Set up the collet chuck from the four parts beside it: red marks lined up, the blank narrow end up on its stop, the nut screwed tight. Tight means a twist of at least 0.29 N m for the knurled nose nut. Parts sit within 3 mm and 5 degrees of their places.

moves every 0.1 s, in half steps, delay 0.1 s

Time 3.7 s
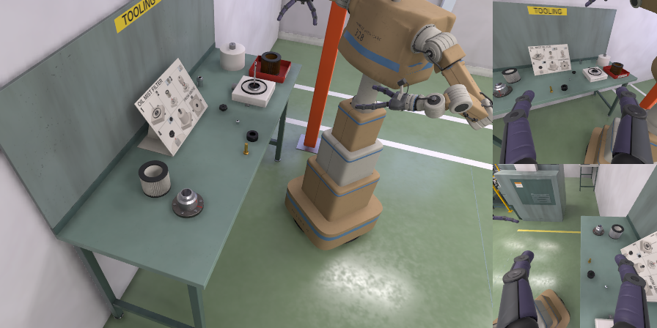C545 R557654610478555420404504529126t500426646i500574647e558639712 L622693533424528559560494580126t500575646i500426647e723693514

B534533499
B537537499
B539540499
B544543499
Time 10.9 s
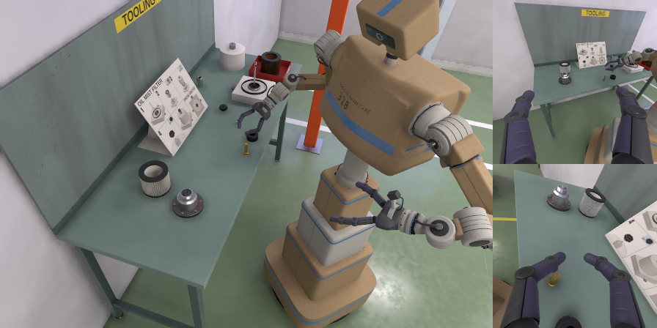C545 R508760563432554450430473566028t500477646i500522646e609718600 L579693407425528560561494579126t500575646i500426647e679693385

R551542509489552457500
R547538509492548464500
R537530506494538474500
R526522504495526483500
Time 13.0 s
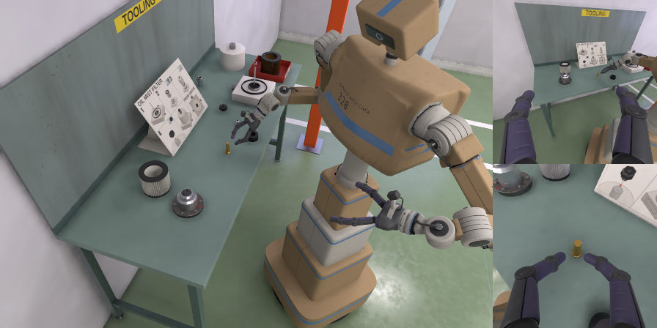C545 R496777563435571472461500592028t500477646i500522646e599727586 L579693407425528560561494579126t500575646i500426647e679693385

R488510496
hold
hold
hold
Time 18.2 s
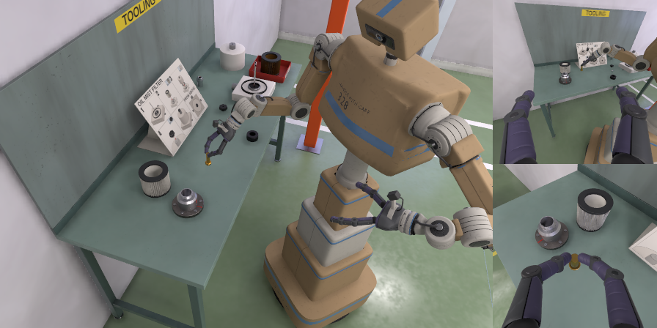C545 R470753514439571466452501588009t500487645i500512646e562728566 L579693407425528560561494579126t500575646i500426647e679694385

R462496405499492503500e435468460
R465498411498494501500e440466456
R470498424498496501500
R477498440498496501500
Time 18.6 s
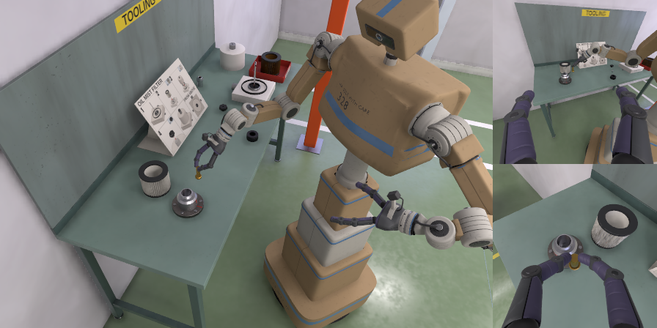C545 R462753494440571463448500585009t500487645i500512646e549722558 L579693407425528560561494579126t500575646i500426647e679694385

R486498462498496501500
R495498483
R500498496
R501496502
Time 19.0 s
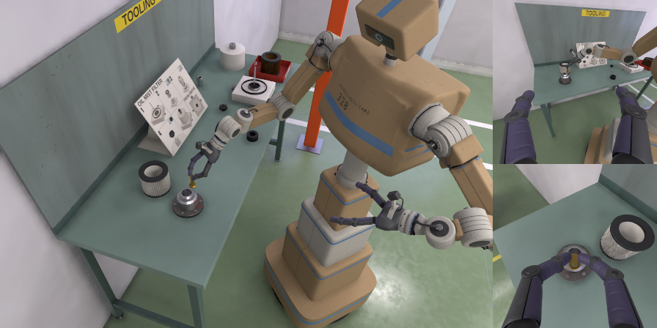C545 R458753484441571462446500584009t500487645i500512646e544718551 L579693407425528560561494579126t500575646i500426647e679694385

hold
hold
hold
R488506496497500499500
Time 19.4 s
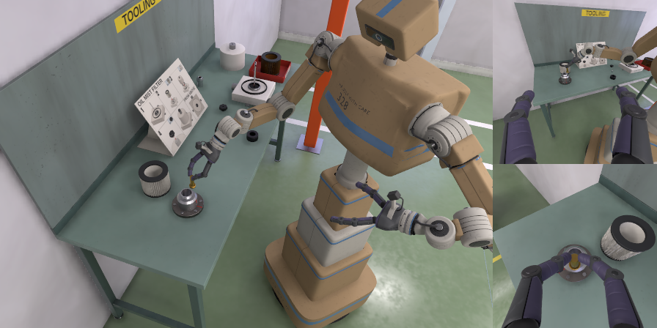C545 R458753484441571461446500584009t500487645i500512646e544718551 L579693407425528560561494579126t500575646i500426647e679694385

R474516489497500497500
R468528485497500497500
R474538489497500497500
R487544495
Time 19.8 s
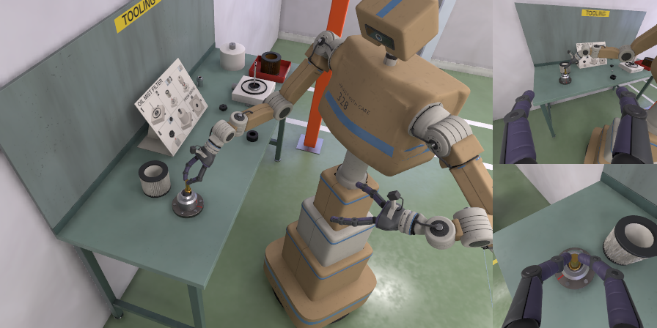C545 R453758481442571460446503584009t500487645i500512646e541714547 L579693407425528560561494579126t500575646i500426647e679694385

R496544502
R502538504
R502532504
R503530503
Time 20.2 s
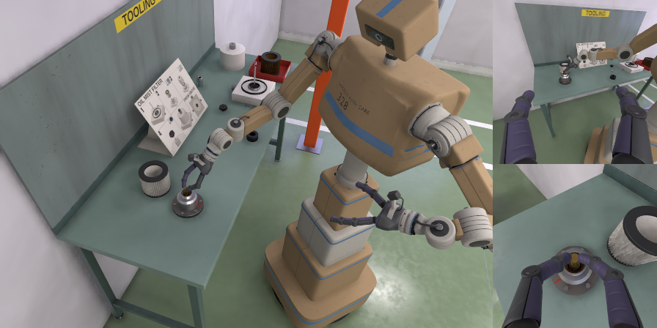C545 R451767480443571460446504584009t500487645i500512646e539711544 L579693407425528560561494579126t500575646i500426647e679694385

R503524503
R502512504
R502502504
hold
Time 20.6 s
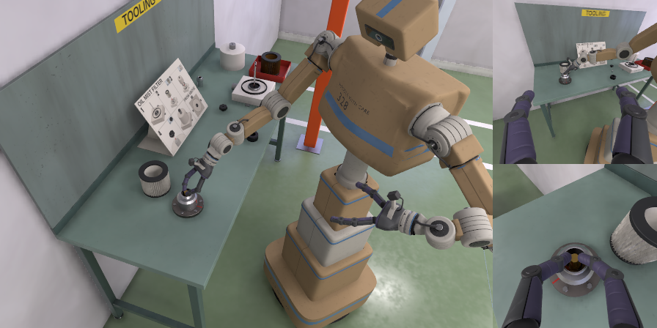C545 R451772480442571459446504584009t500487645i500512646e538710543 L579693407425528560561494579126t500575646i500426647e679694385

hold
hold
hold
R502496506
hold
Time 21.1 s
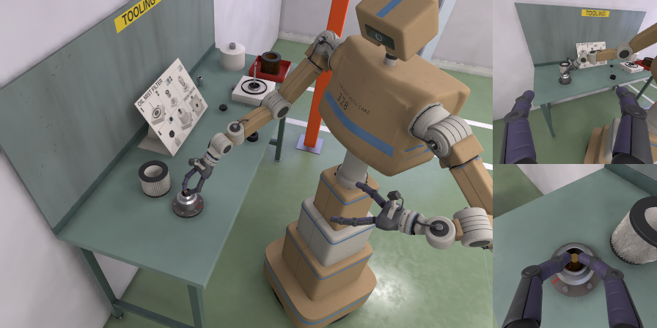C545 R451772480442571460446504584009t500487645i500512646e538710542 L579693407425528560561494579126t500575646i500426647e679694385

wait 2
R502494504t500515493i500477489
Rt500505498i500492497
R502492504t500499500i500501500
R503488501t500497500i500503500
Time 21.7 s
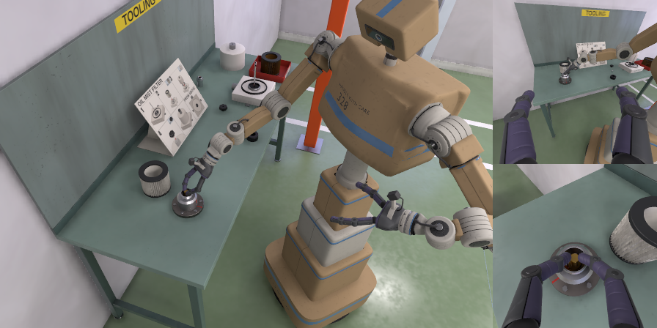C545 R451772481443571460446504584010t500486645i500513646e538710543 L579693407425528560561494579126t500575646i500426647e679694385

R503474503t500495500i500505500
R502458506t500483500i500518500
R503436512t500482501i500520501
R506422524501498497500e500508526
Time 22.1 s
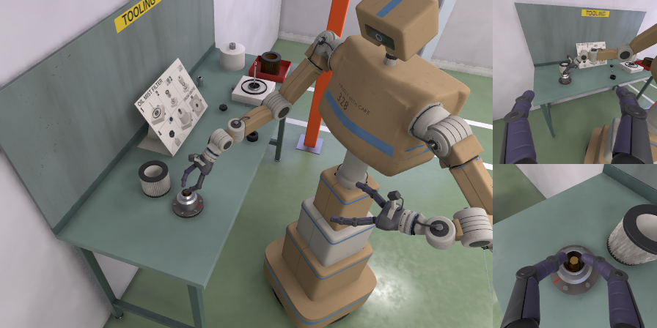C545 R451765481442571460446504584030t500475646i500522646e539712544 L579693407425528560561494579126t500575646i500426647e679694385

R508418544505498496500t500493500e498508531
R509420563508498494500e499508529
R511432567508498494500
R511440563508496494500
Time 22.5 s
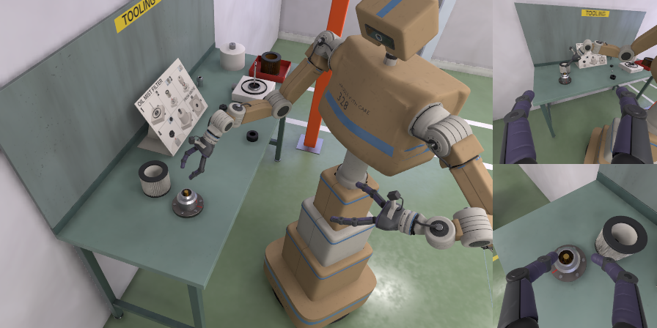C545 R453749490445574462445502583052t500465646i500534647e540715551 L579693407425528560561494579126t500575646i500426647e679694385

R509456546507498495500
R506468534505498496500
R502482521
hold
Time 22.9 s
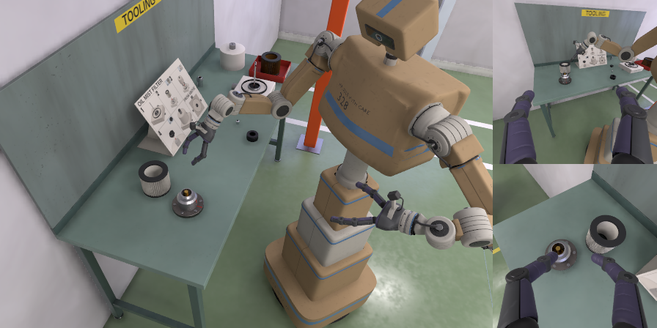C545 R455741499447577464443500582053t500465646i500534647e541716551 L579693407425528560561494579126t500575646i500426647e679694385

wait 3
R503498501
hold
hold
R501498502
hold
hold
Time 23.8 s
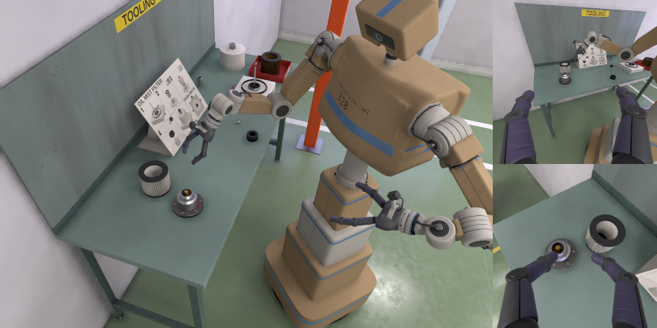C545 R455741499448577464443500582053t500465646i500534647e541715550 L579693407425528560561494579126t500575646i500426647e679694385

R502496504
B499498501
B496494502
B492489503
B488484504
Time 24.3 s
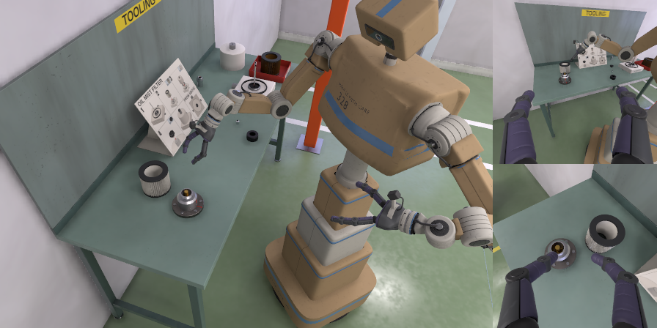C545 R455741500448577464443500582053t500465646i500534647e541715551 L579693408425528560561494579126t500575646i500426647e679694387

B485479505
B482474507
B479471508
B476467509
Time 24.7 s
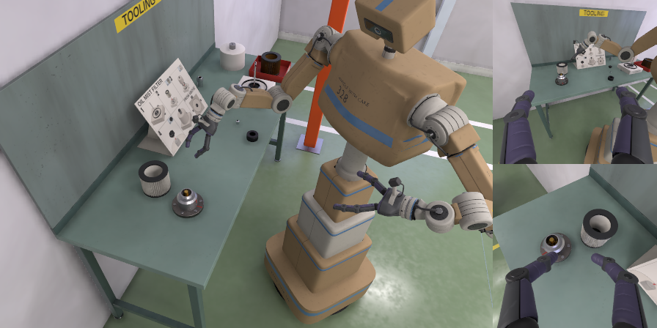C545 R457741509448577463442500581053t500465646i500534647e542715560 L583693420424528559560494580126t500575646i500426647e683694398

B473462510
B470458511
B468454512
B466452513
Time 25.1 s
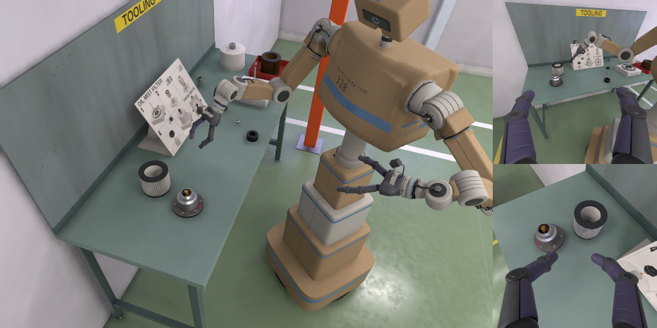C545 R460741523449577461439500579053t500465646i500534647e543715576 L588693438422528556557494582126t500575646i500426647e688694418

B464450513
B463448514
B462446515
B461445515
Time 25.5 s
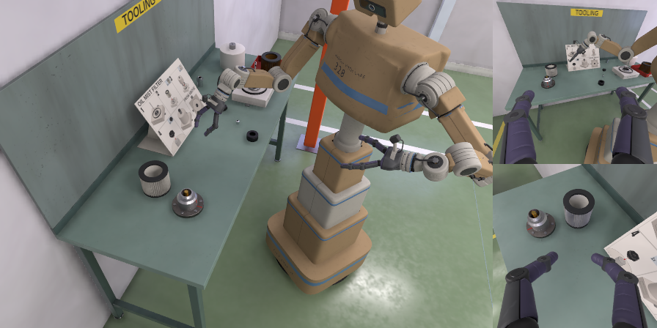C545 R463741542451577459436500577053t500465646i500534647e544715598 L595693462420528553554494584126t500575646i500426647e695694445

B460444515
B460443515
B460443515
B461444515
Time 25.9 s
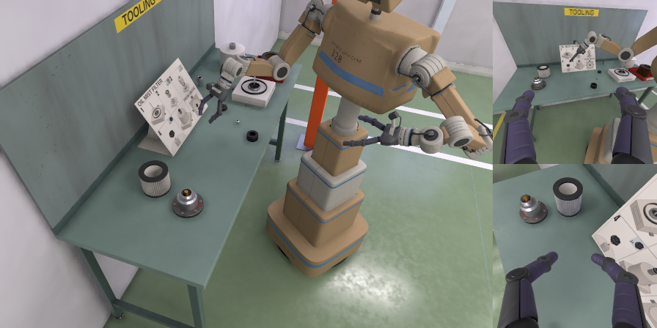C545 R465741564453577457433500574053t500465646i500534647e544715623 L601693489418528550550494586126t500575646i500426647e702694476

B462446514
B463447514
B463449514
B465451513
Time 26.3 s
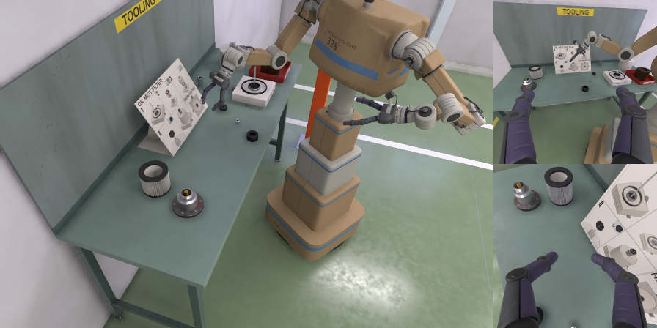C545 R467741584455577455430500571053t500465646i500534647e543715647 L605693515416528546546494588126t500575646i500426647e707694508

B467454512
B470457511
B472460511
B474463510
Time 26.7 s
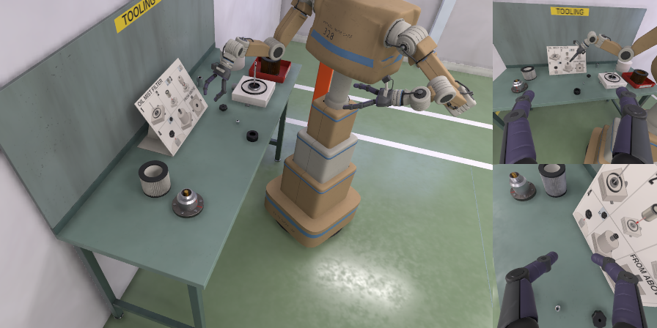C545 R467741602456577454427500569053t500465646i500534647e542715668 L608693538414528543543494590126t500575646i500426647e710694534

B477468509
B480472507
B482475506
B486480505
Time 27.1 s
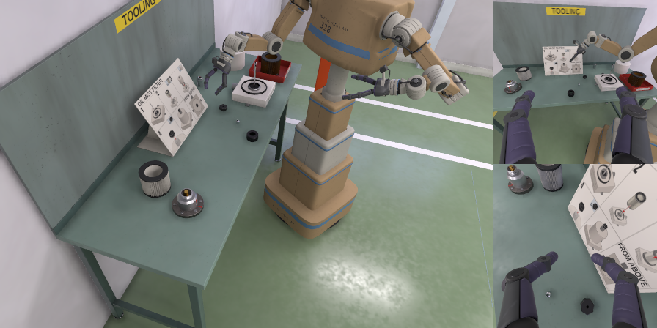C545 R468741614457577453426500567053t500465646i500534647e540715683 L609693554413528541541494591126t500575646i500426647e712694553

B489485504
B493490503
hold
hold
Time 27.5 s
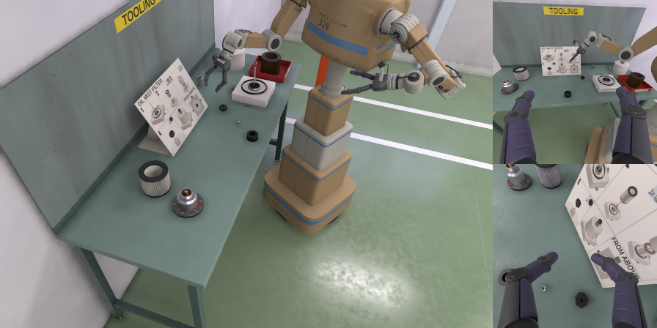C545 R467741619458577452425500566053t500465646i500534647e539715690 L610693561413528540540494591126t500575646i500426647e712694563

hold
hold
hold
hold
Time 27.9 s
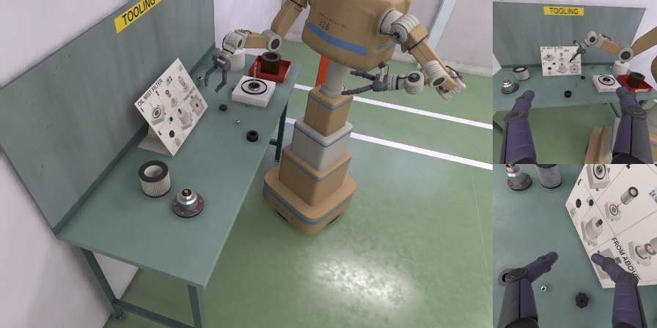C545 R467741619458577452425500566053t500465646i500534647e539715690 L610693560413528540540494591126t500575646i500426647e713694563

hold
hold
hold
hold
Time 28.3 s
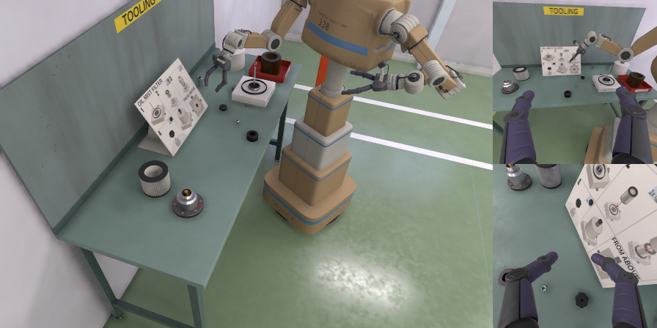C545 R468741619458577452425500566053t500465646i500534647e539715690 L610693560413528540540494591126t500575646i500426647e713694563

hold
R497498525
R492498549
R488498574
R483498594500502500500
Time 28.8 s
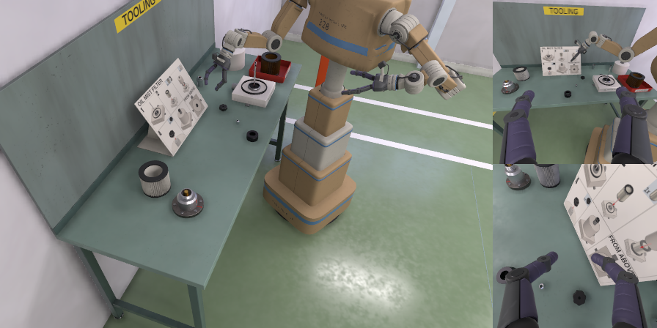C545 R467741623458577452425500566053t500465646i500534647e540716691 L610693560413528540540494591126t500575646i500426647e713694563

R479502606
R479506611500502500500
R480512612500502500500
R481518614e487494501
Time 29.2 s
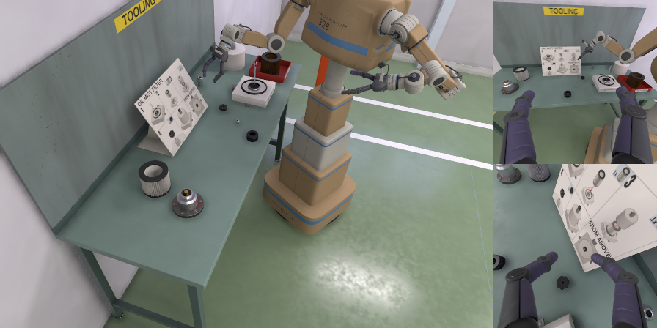C545 R463742643457577452426500567053t500465646i500534647e544718690 L610693560413528540540494591126t500575646i500426647e713694563

R481524610502502499500
R479528611
R480536608500502500500e480496519
R481540605500502500500e484500524
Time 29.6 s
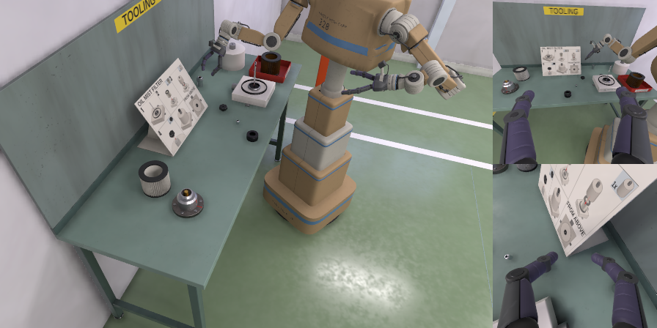C545 R459747666456577453427500568053t500465646i500534647e541717691 L610693560413528540540494591126t500575646i500426647e713694563

R483546600
R483550600502502499500
R484556598
R485558593
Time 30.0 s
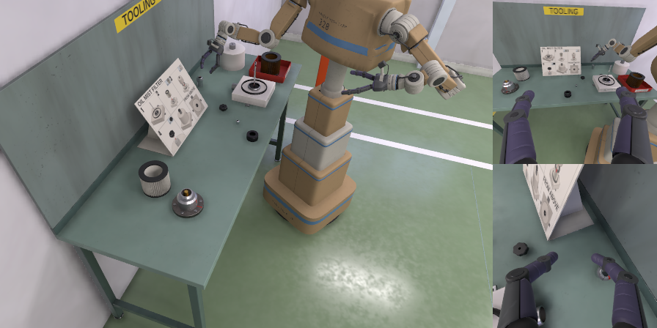C545 R455757687456576453427500568053t500465646i500534647e537718700 L610693560413528540540494591126t500575646i500426647e713694563

R486558586500504500500
R489554576
R493544557
R497528538
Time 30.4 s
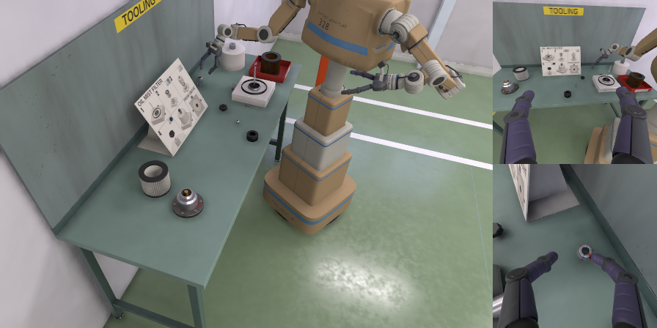C545 R452770704456576453428501569053t500465646i500534647e536719716 L610693560413528540540494591126t500575646i500426647e713694563

R498512520
hold
hold
hold
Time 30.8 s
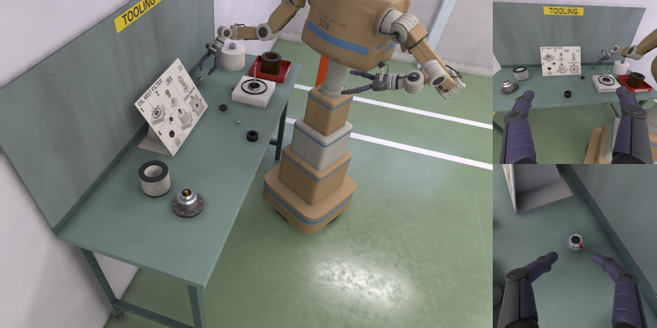C545 R451774709455576453428501570053t500465646i500534647e536718721 L610693560413528540540494591126t500575646i500426647e713694563

hold
R489508489
R478518479
R472524475
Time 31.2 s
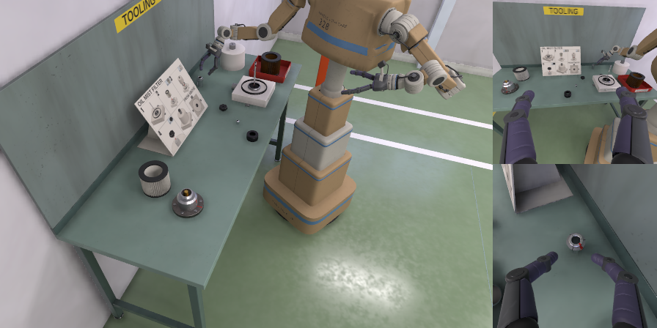C545 R450775708455577454428501570053t500465646i500534647e535718721 L610693560413528540540494591126t500575646i500426647e713694563

R473526477
R478526479
R486520486
R492510492
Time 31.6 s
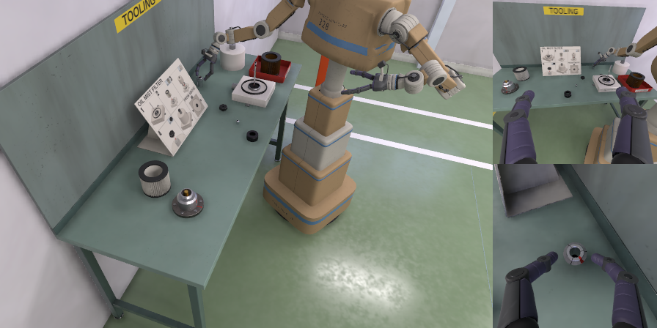C545 R444780703456577453428501570053t500465646i500534647e531715722 L610693560413528540540494591126t500575646i500426647e713694563

hold
hold
R503498501
Rt500505500i500494499
hold
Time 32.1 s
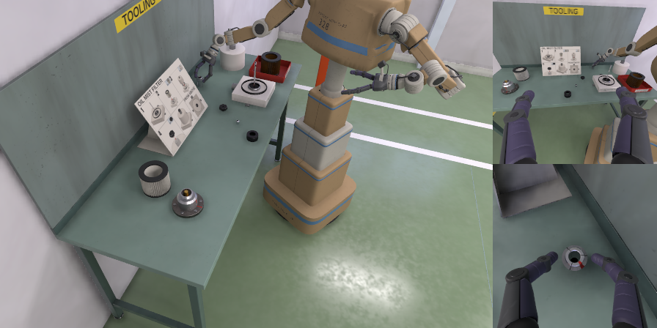C545 R443782702455577454428500570053t500465646i500534647e529713722 L610693560413528540540494591126t500575646i500426647e713694563

Ri500495500
Rt500505500i500495500
Rt500505500i500496500
Ri500495500
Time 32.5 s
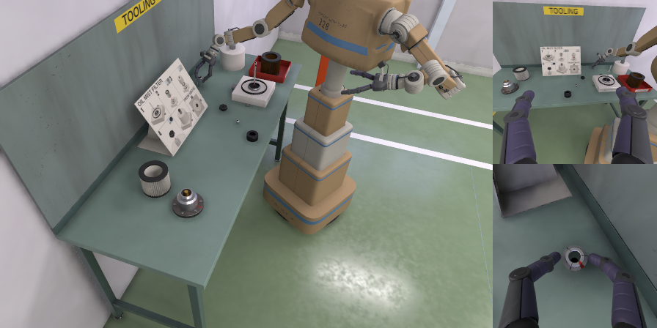C545 R443782702455577454428500570042t500470646i500529646e529713722 L610693560413528540540494591126t500575646i500426647e713694563

Rt500500501i500499500
Rt500510497i500485496
Rt500520493i500471489
Rt500528488i500461481
R503494501t500526489
R503476501t500527489i500462482
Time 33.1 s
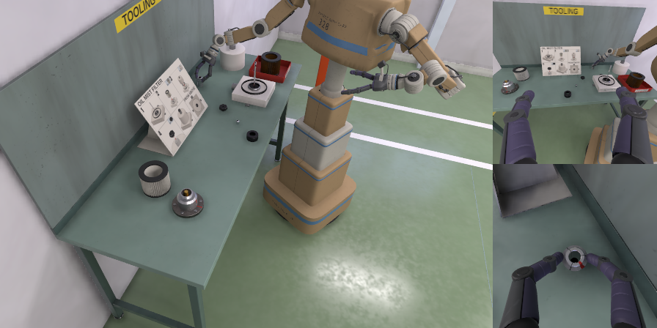C545 R443782702455577454428500570034t500474645i500525646e529713722 L610693560413528540540494591126t500575646i500426647e713694563

R502454499
R506430489501504502500
R514416472500506500500
R523414451498512501500
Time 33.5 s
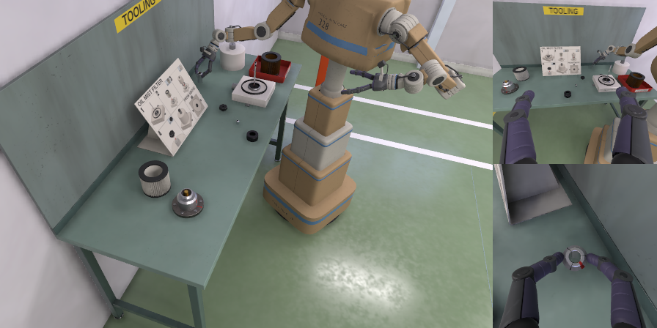C545 R444773701454577455430500571034t500475645i500525646e532716719 L610693561413528540540494591126t500575646i500426647e713694563

R527418435498516501500
R531426424500520500500
R531428420500520500500
R532432417498520501500
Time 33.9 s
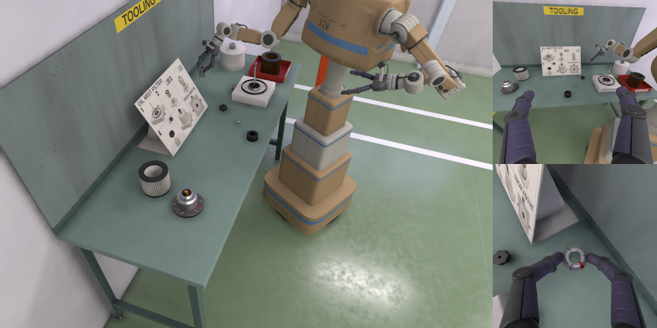C545 R449757687449577461439499579034t500475645i500525646e540720703 L610693560413528540540494591126t500575646i500426647e713694563

R534440414498522501500
R536450409498524501500
R538460404498524501500
R539470401498524501500
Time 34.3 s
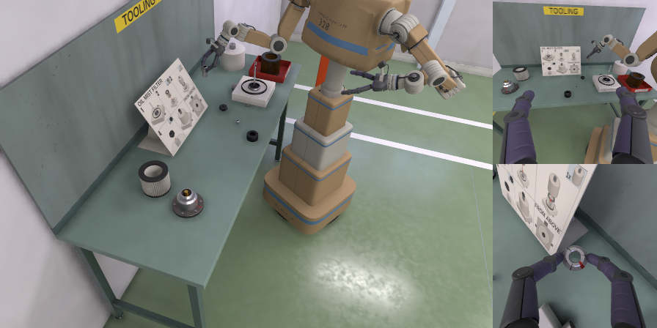C545 R456746669443577470453500588034t500475645i500525646e549724699 L610693560413528540540494591126t500575646i500426647e713694563

R540480399498524501500
R542490398498524501500
R541494401498522501500
R538498410499522498500
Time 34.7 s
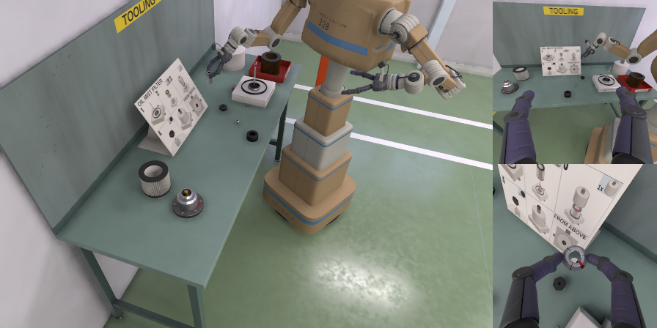C545 R463743648438576481470500595034t500475645i500525646e541722711 L610693560413528540540494591126t500575646i500426647e713694563

R534498421499520498500
R525496442500514500500
R519496462500508500500
R509496481498504501500
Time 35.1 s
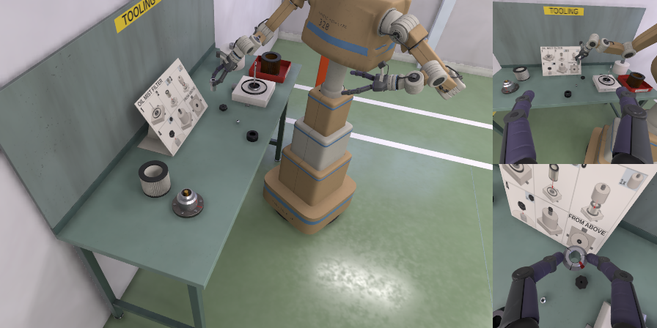C545 R469743634436576489482499598034t500475645i500525646e531713703 L610693560413528540540494591126t500575646i500426647e713694563

hold
hold
hold
hold
B502502499
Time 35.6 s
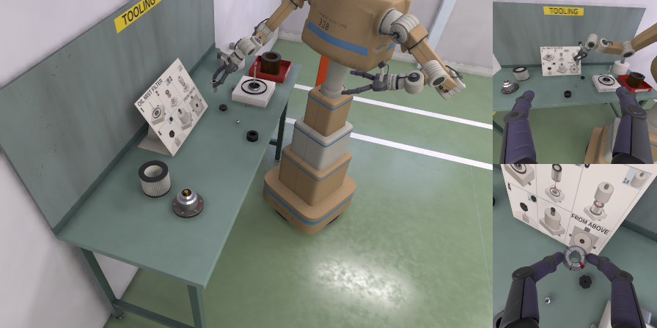C545 R470743632436576489484500599034t500475645i500525646e530712701 L610693560413528540540494591126t500575646i500426647e713694563

R502496504 B504506498
B507510497
B510514497
B514519495
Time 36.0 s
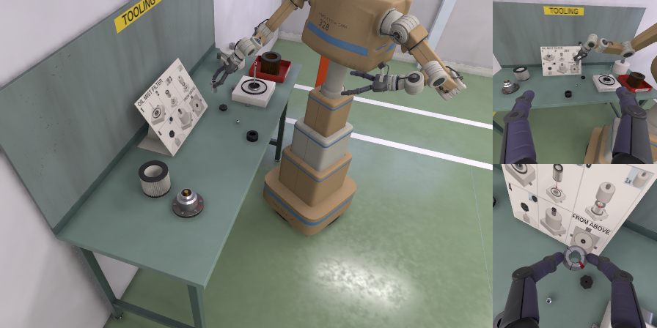C545 R470743630436576490484500599034t500475645i500525646e530712698 L610693558413528541541494591126t500575646i500426647e712694560

B517523494
B520527493
B522530492
B525534490
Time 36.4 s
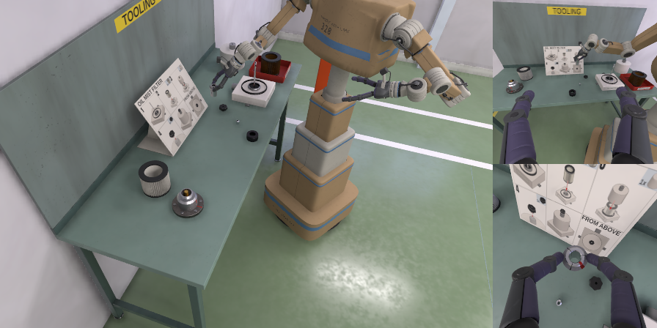C545 R470744621436576491486500599034t500475645i500525646e532712689 L609693547414528542542494591126t500575646i500426647e711694547

B528537490
B531541489
B533544488
B535548487
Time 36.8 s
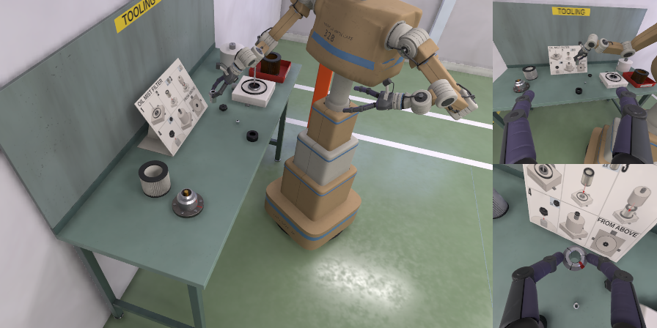C545 R470743607436576492488500599034t500475645i500525646e534712672 L607693528415528544545494589126t500575646i500426647e709694526

B538551486
B540553485
B541554485
B543557485
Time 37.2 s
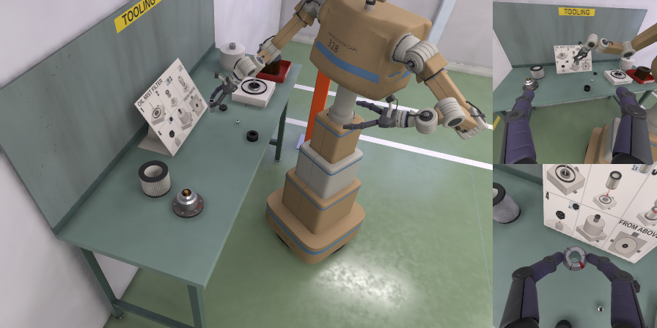C545 R470743588435576495492500600034t500475645i500525646e536712651 L603693504417528548548494587126t500575646i500426647e705694497

B544559484
B544559484
B547562483
B547563483
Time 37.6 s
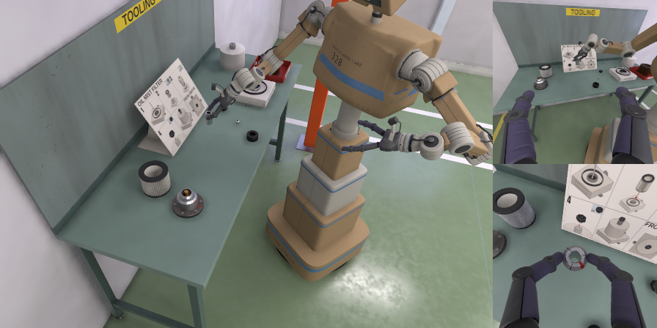C545 R468743565435576498497500600034t500475645i500525646e537712625 L597693475419528552552494585126t500575646i500426647e699694464

B547563483
B547562483
B548563482
B547562483
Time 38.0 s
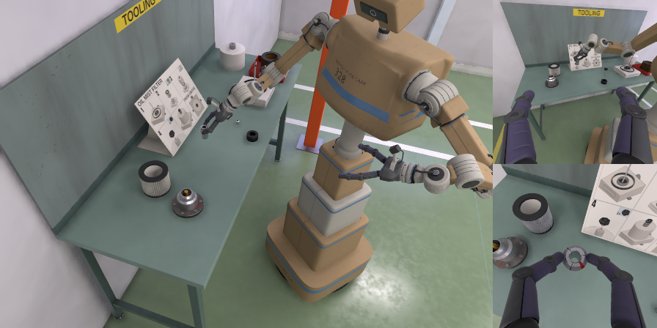C545 R465743540435576501502500600034t500475645i500525646e536712597 L590693444422528555556494582126t500575646i500426647e691694428

B546562483
B545560483
B546560483
B544558484
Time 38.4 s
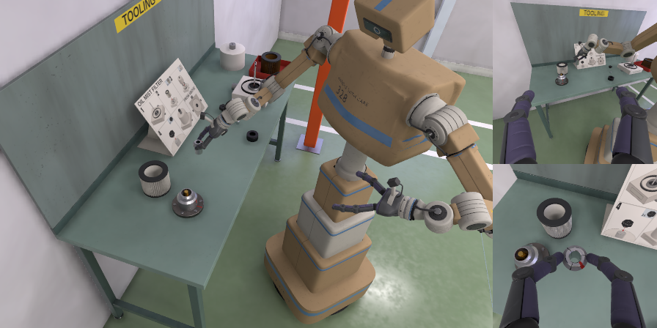C545 R461743517435576505507500600034t500475645i500525646e535712570 L580693414425528559560494579126t500575646i500426647e681694393

B542557485
B540555486
B539552486
B537549486
